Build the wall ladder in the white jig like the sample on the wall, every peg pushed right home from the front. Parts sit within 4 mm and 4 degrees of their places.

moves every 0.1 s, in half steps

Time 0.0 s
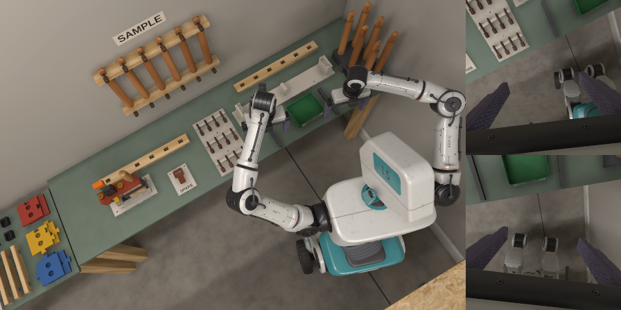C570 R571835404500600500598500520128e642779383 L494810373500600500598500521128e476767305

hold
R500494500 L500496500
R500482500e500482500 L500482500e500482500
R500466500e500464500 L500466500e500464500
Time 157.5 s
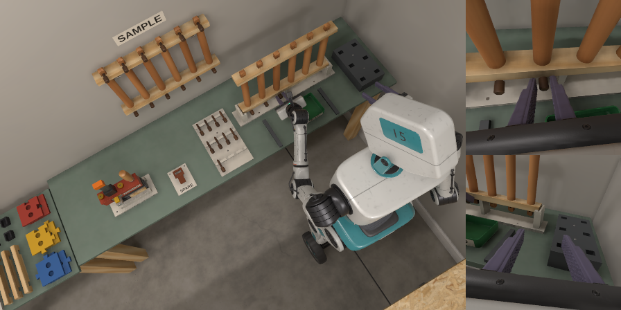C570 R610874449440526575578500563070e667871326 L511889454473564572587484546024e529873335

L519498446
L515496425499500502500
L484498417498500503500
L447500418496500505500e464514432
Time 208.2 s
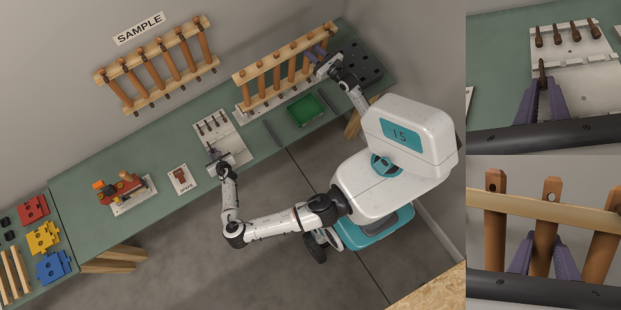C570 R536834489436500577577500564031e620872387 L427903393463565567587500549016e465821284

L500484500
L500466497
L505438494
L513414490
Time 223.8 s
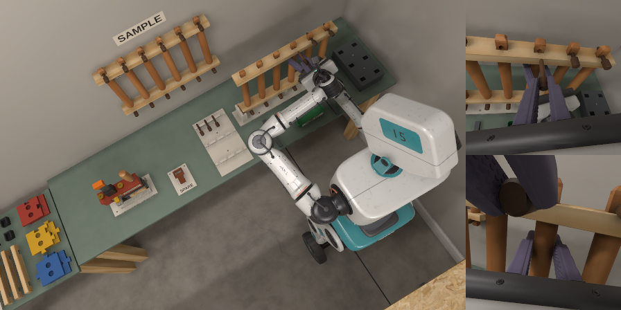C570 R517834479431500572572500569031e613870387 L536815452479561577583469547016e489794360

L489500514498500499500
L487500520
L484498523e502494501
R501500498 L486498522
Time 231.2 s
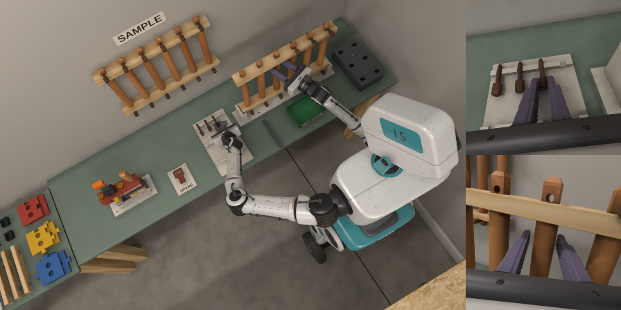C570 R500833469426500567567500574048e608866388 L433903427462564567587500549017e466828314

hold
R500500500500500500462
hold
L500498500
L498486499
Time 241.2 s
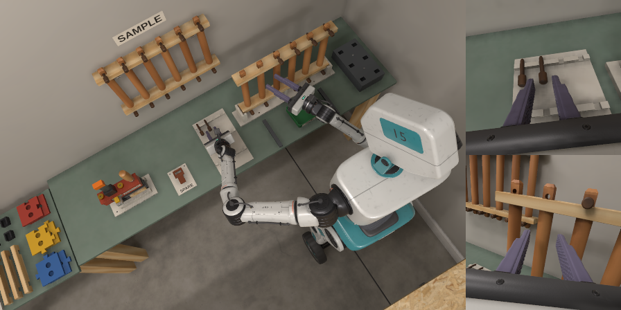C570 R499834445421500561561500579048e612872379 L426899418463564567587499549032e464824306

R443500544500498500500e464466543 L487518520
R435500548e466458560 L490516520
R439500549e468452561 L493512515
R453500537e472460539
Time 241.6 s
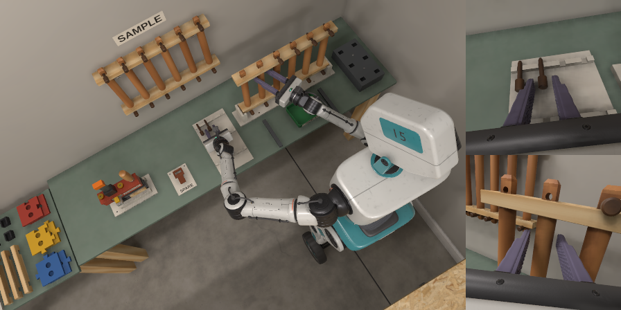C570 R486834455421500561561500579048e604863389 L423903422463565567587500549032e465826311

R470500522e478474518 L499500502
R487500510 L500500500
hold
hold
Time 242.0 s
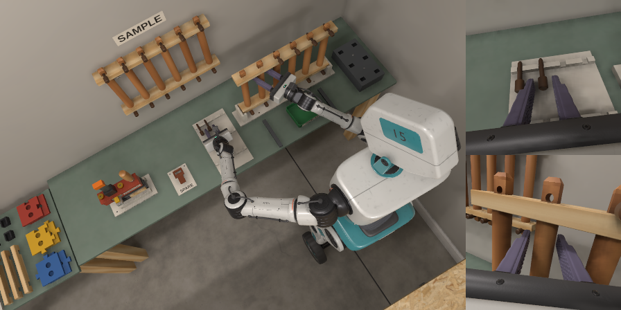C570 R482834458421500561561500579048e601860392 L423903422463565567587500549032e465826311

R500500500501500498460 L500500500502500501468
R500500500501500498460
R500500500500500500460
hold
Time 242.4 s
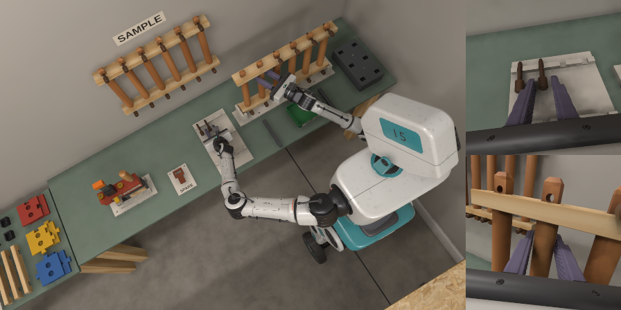C570 R482834458421500561561499579032e602860392 L423903422462564567587500549018e465827311

R500500500500500500469
hold
L500498500
L500486500
L502468497
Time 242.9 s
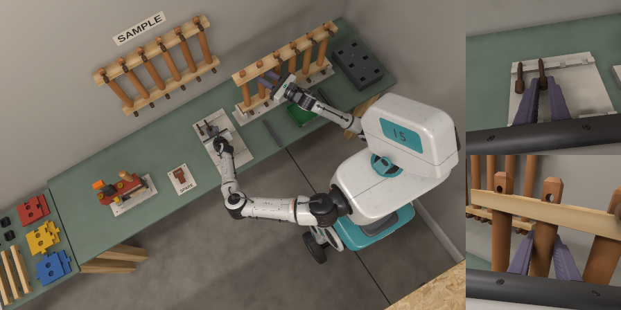C570 R482834458421500561561500579031e602860392 L423901422462564567587500549016e465826311

L513446483
L524430466
L536426447
L545428436498502499500e494456420
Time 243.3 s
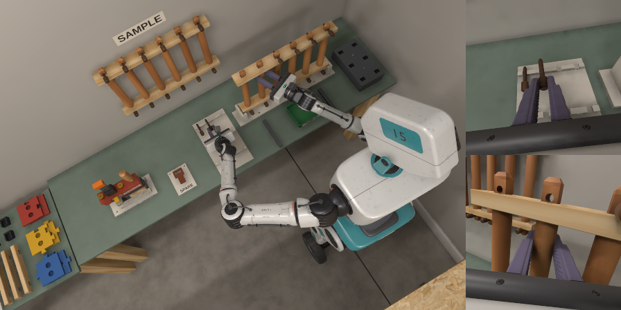C570 R482834458421500561561500579031e602860392 L428888415462564567587500549016e463819299

L547428433e500454419
L549430434e506460424
L552428439e511466427
L555424449e513470437
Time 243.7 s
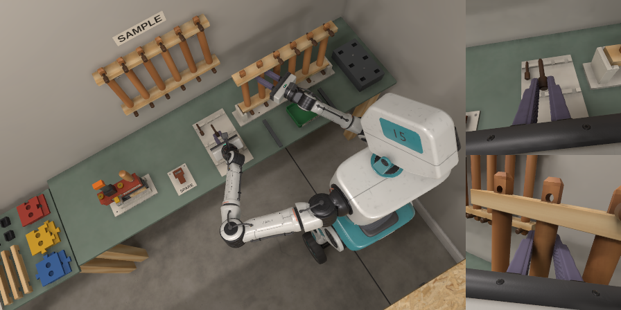C570 R482834458421500561561500579031e602860392 L439872400463564567587500549016e464810282

L560418465
L563416483
L566416503
L568418520500500500500
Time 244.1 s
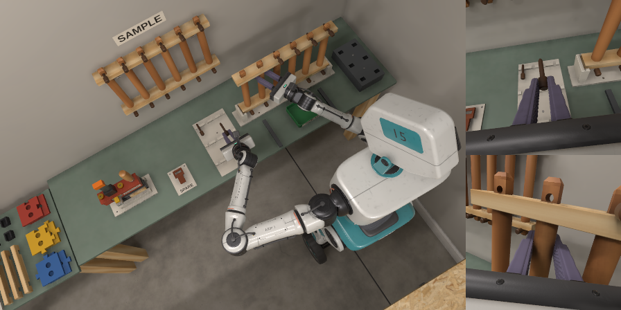C570 R482834458421500561561500579031e601860392 L453853396463564567587500549016e465807277

L568420530
L567420534
L567420534e485480575
Re501496498 L567420534e489472580
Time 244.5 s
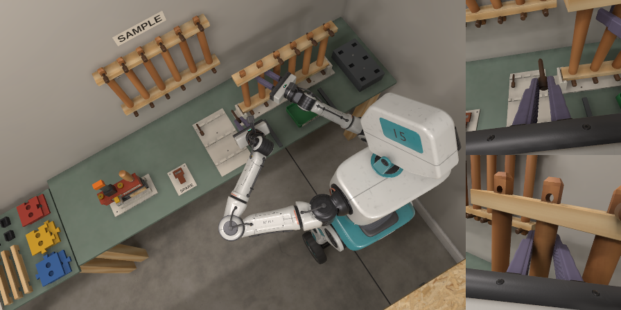C570 R482834458421500561561500579031e602859392 L466838402463564567587500549016e462804290

L567420534e495470585
L569422535
L572432541
L580446547
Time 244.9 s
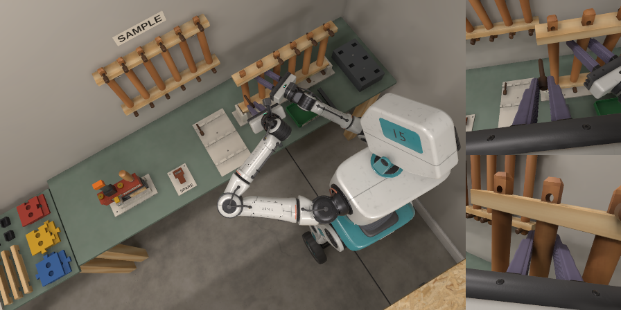C570 R482834458421500561561500579031e601860392 L483819410463565567587500549016e462797310

L584468555
L583488562e535474605
L567500567e539482593
L546504568e535490573
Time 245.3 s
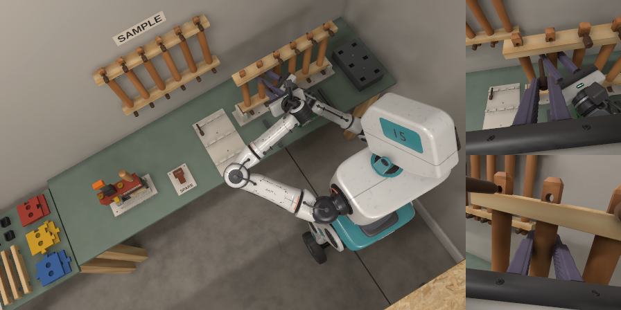C570 R482834458421500561561500579031e601860392 L500815424462564566587500549016e469792333

L516502555
L493500535
L489500517
hold
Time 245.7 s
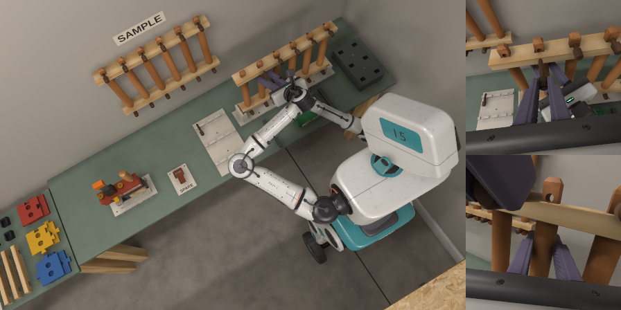C570 R482834458421500561561500579031e602860392 L501815432463564567587500549016e472792339

hold
hold
L495500506
L489500514
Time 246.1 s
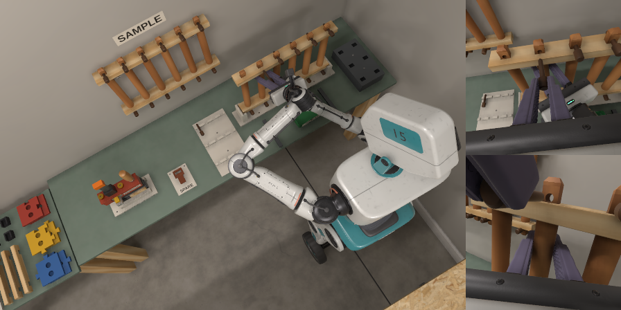C570 R482834458421500561561500579031e601860392 L500815433463564567587500549016e472792339

L486500522500502500500
L485500526500504500500
L487500523
R500500497 L490500520
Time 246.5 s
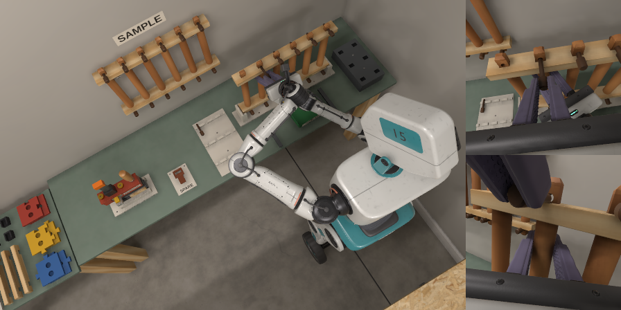C570 R482834458421500561561500579031e601860392 L498815438464565567588500547016e473793340

R503500492 L487500520
R506500489 L484500523
L484500528
L484498528
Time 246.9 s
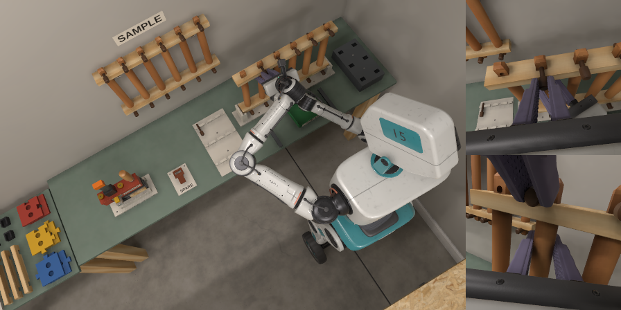C570 R482834458421500561561500579031e602860391 L495815443464565567588500547016e474793342

L484500523
L488500519
R503500490 L489500514
hold
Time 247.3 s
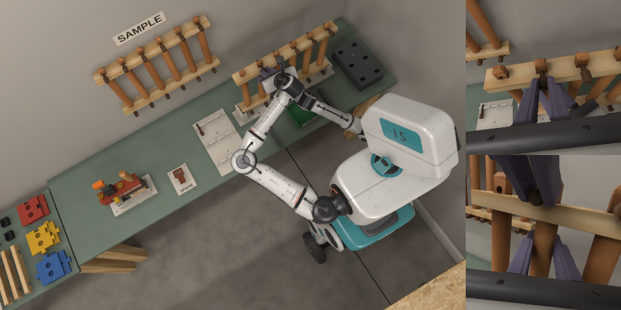C570 R482834458421500561561500579031e601860392 L494815445464566567588500547016e475793343

hold
hold
R501500493 L495500504e498496496
R498500496502500501517 L497500498503500502510
R498500499 L500500497502500501508
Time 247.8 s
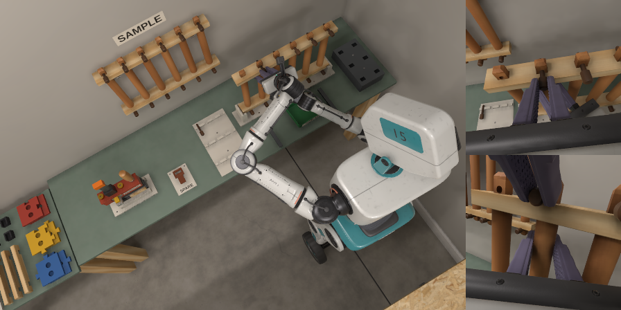C570 R482834458421500561561500579031e601860392 L494815445464565567588500547016e474792342

hold
hold
R500500500500500500500
hold
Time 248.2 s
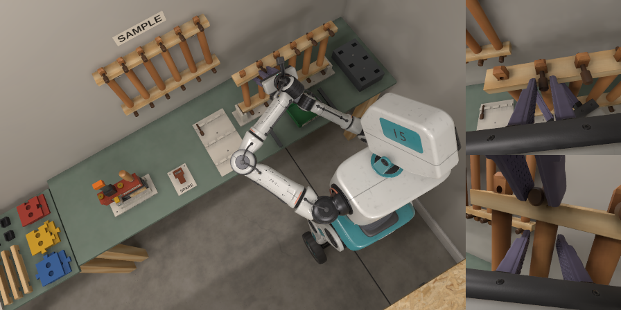C570 R482834458421500561561500579048e601860391 L494815445464565567588500547024e474792342

R501500498 L500500497
R512500491 L507500488
R523500483 L514498473500500500508
R539500469 L517496445
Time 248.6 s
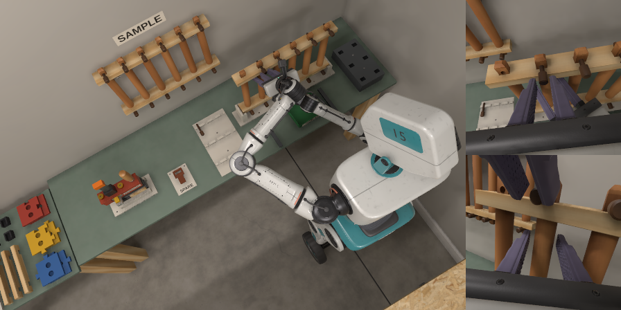C570 R485834455421500561561500579048e603862391 L496815440464564567588500547026e473793341

R552500462 L510494425
R557500456 L476496420
R553500455 L438504427500498500500e462508412
R531500453500498500500 L417516434
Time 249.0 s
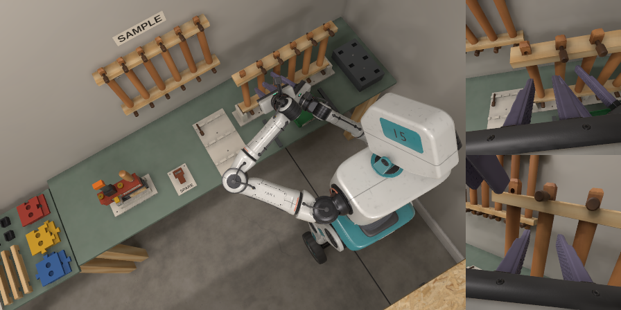C570 R497834446421500561561500579048e613870386 L488815424463564568588500548032e466794327

R504500450500496500500 L415528440498498499500
R464500452500492500500e484496488 L421546449
R436502455500490500500e465484493 L426564458
R442502468500492500500e465482496 L428574462
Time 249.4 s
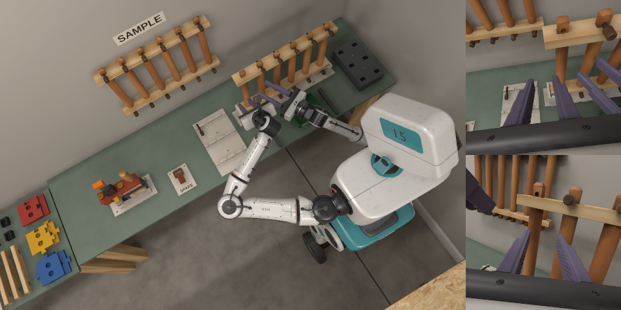C570 R488834436417500556556500583048e610869383 L471826413463564567588500548032e462801306

R462500478e479486504 L431576465
R482498491500498500500 L433574466
L433576466500498500500
R500502500 L433576466
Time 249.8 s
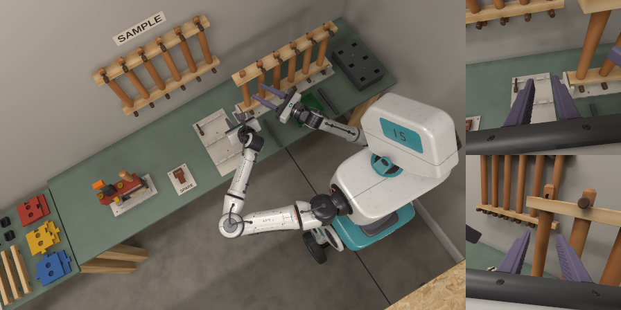C570 R485834434416500555555500584048e607867383 L456843406463564567587500549032e462806290

L434576464
L433576466
L432576467
L432578473
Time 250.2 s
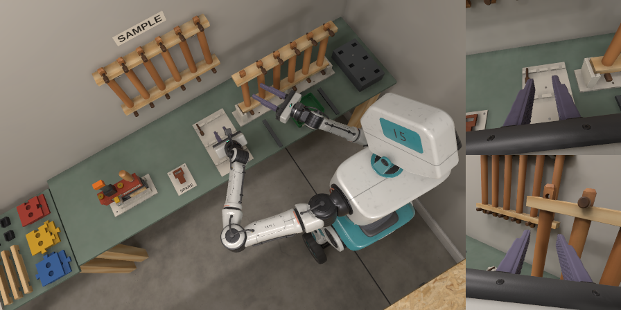C570 R485834434416500555555500584048e607868384 L441860398463564567587500549032e464808279

L433582481
L437584499
L442584516
L446584531e489524557
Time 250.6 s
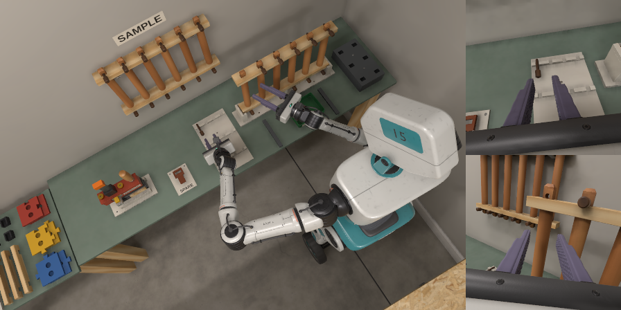C570 R485834434416500555555500584048e607868384 L427879399463565567587500549032e464812282

L451582540e490530568
L455574549e495536572
L461570543e499538570
L471550534e501528554
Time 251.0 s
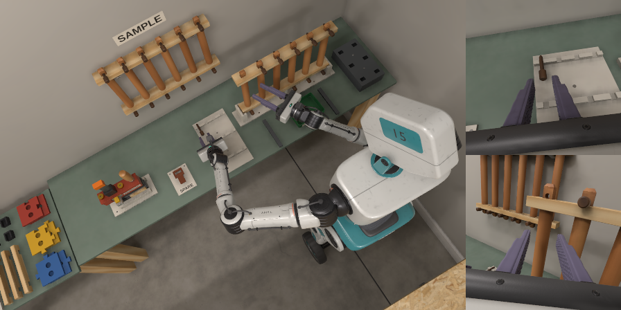C570 R485834434416500555555500584048e607868384 L418895408463565567587500549032e463819297

L482530524e503518535
L493512512e502508517
Le501502506
hold
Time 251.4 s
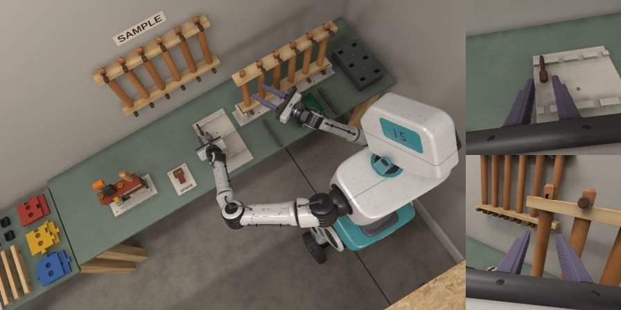C570 R485834434416500555555500584048e607868384 L416898410463564567587500549032e463821301

L499500502
hold
hold
hold
Re508492532
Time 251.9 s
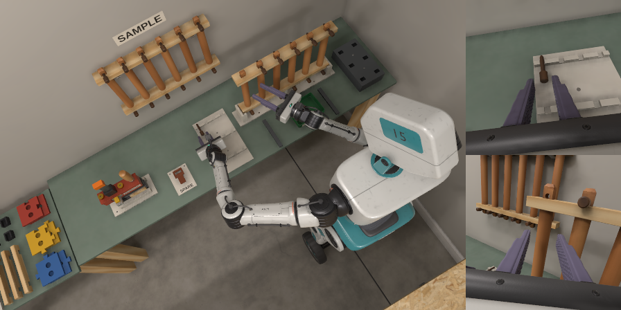C570 R485834434416500555555500584048e607868384 L416898411463564567587500549032e463821302

Re518482562
Re519474573
R500500500e516466573
Re513460571
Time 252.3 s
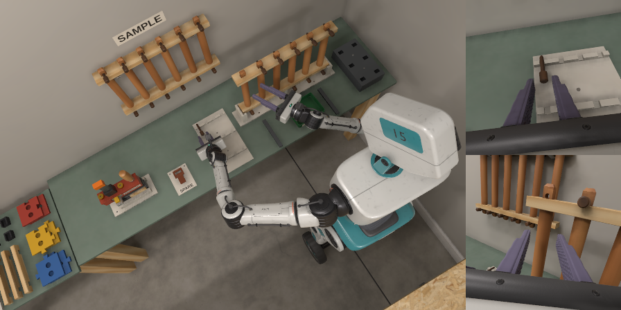C570 R485834434417500555555500583048e611862398 L416898411463564567587500549032e463821302

Re511454567
Re508448565
Re506444561
R499500502e502442552
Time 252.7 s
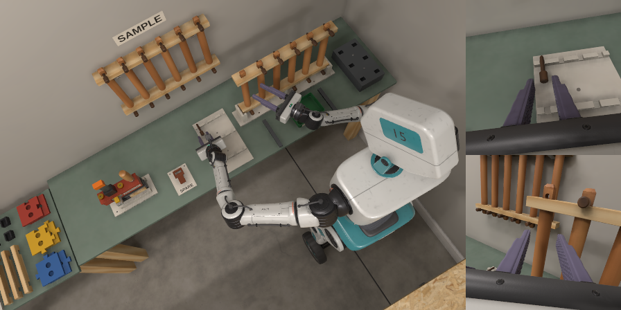C570 R485834434417499555555500583048e613852412 L416898411463564567587500549032e463821302

R488500509e492458529 L496504505
R474500518e482478507 L494510511
R455500529e466482494 L493516519
R439500539e451474488 L489518524
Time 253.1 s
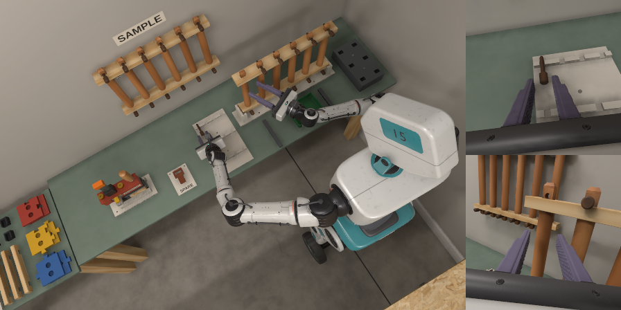C570 R479834438417500555555500583048e609845415 L415900413463565567587500549032e463822305

R433498544 L488516521
R436500544500502500500 L492512514500500503500
R450500532e452466483 L495506506
R467500520
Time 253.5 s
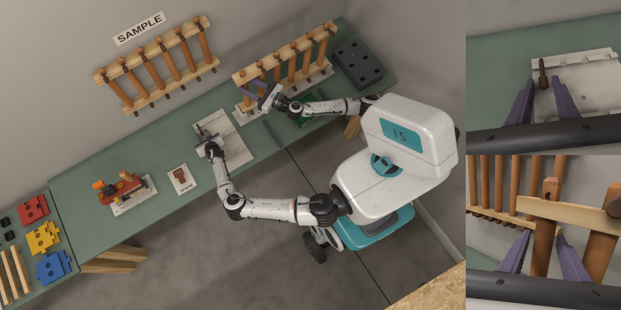C570 R466834447417500556556500583048e597838410 L413903416462564567587501549032e464824310

R484498511
hold
R500500500
R500502500500500500460 L500500500500500500468
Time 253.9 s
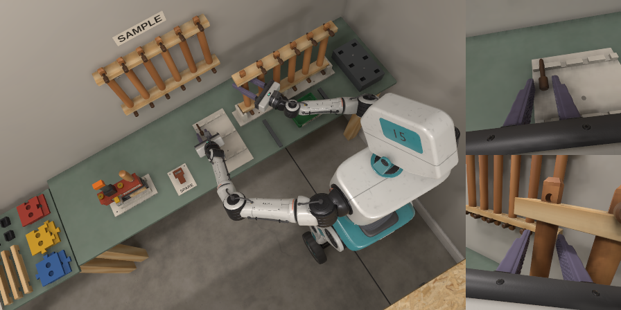C570 R464834448417500556556500583048e595836410 L413902416462564567587501549032e464824310

R500502500500500500460
R500500500500500500460
hold
hold
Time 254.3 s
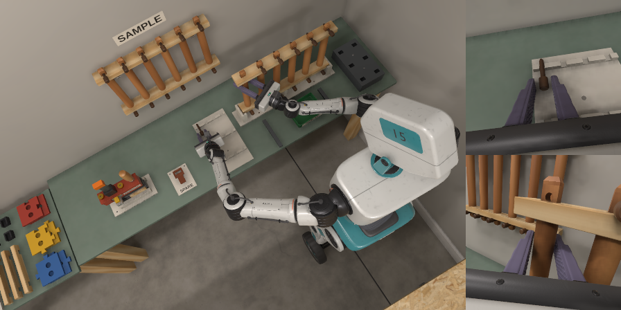C570 R464834448417500556556500583032e595836410 L413902416462564567587501549018e464824310

R500500500500500500469
L500498500
L500486500
L502470497
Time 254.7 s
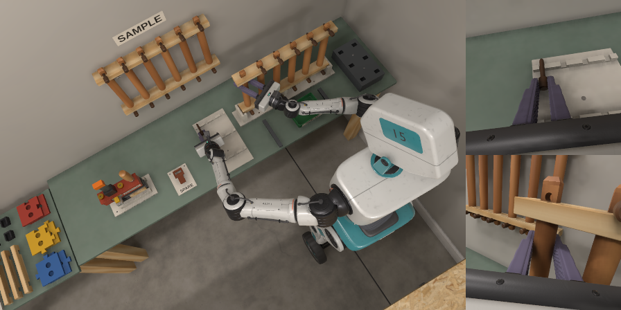C570 R464834448417500556556500583031e595836410 L413901416462564567587501549016e464824309

L513448483
L525432464
L538426448e493456421
L545428439
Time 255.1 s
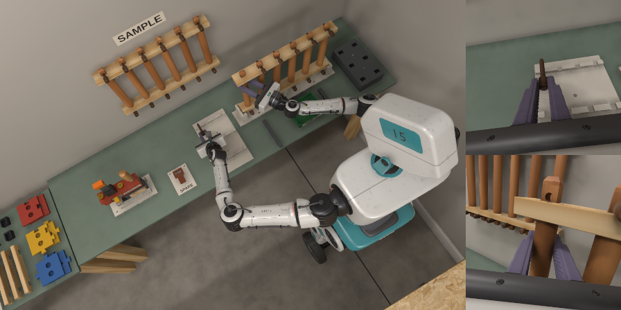C570 R464834448417500556556500583031e595836410 L418887409462564567587501549016e462817297

L549432434500500497500
L549432434
L552428439
L558426448
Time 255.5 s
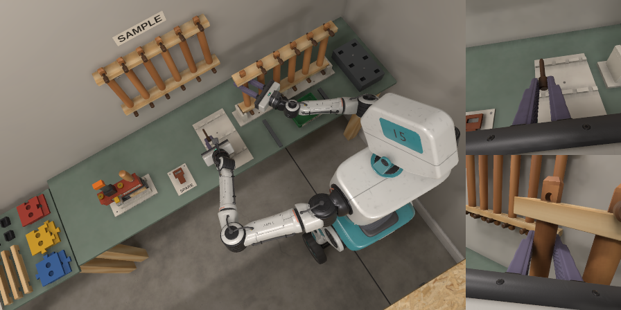C570 R464834448417499556556500583031e595836410 L428874397462564567587500550016e465809278

L564424469
L570424488
L573426511
L576428529
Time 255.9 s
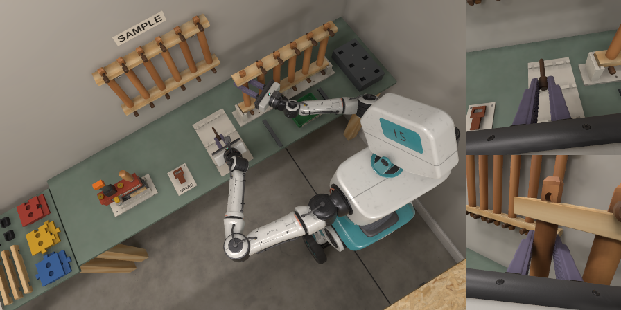C570 R464834448417499556556500583031e595836410 L444855392462564567587500549016e467806272

L576430539
L575432543
L575434543e479490572
L575434543e483484581
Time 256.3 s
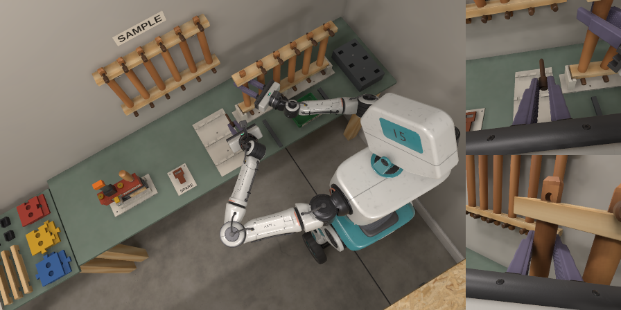C570 R464834448417499556556500583031e595836409 L461840400462564567587500549016e463805284

L574434542e490480585
L574434542500500500500e495474595
L573434544
L570434544
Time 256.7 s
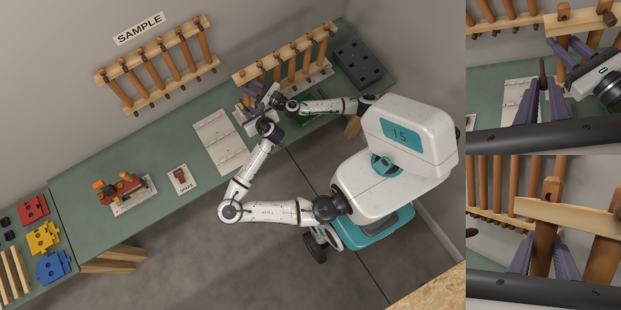C570 R464834448417499556556500583031e595836409 L477825410462564566587500550016e461799304

L555442550
L536456555
L510476549
L491492534
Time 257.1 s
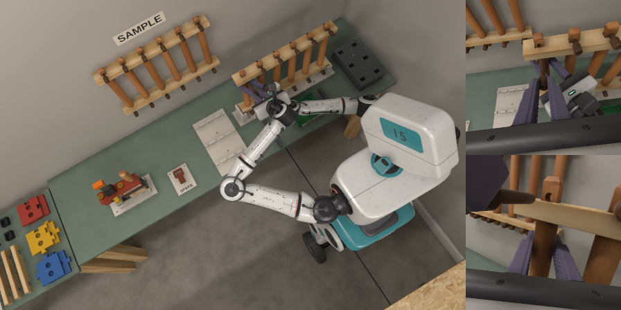C570 R464834448417499556556500583031e595836409 L485815421462565566587500550016e465794321

L489500517
hold
hold
hold
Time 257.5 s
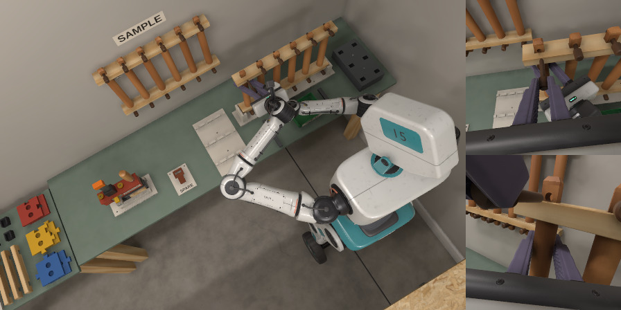C570 R464834448417499556556500583031e595836409 L484815423462564567587500549016e465795322

L494498508
L488498516500498500500
L487498520
L486498522e504492508
